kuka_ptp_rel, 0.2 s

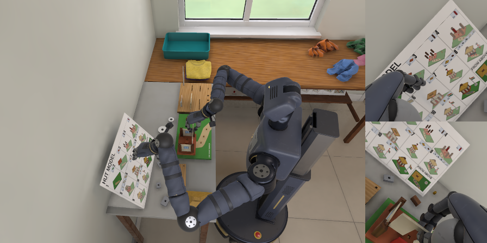R joints 89 32 -81 130 55 -90 78, 444 -31 166, 6 0 -100, 95 29 6, 0, tips 15 40 124, 24 55 125, 6 54 126, -10 43 56, -22 42 51. L joints 76 48 -48 106 59 -98 44, 574 242 243, 0 0 -100, -100 0 0, 96, tips 15 12 123, 21 -106 124, 4 -106 125, -13 -107 122, -28 -104 102. Torso joints 575. Base. Camera 201 717 1187, 24 -59 -77, -94 -33 -4

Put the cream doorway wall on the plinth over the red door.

R: PTP_REL {A1 -0.26, A2 0.05, A3 -0.21, A4 0.04, A5 -0.39, A6 0.14, A7 0.04}
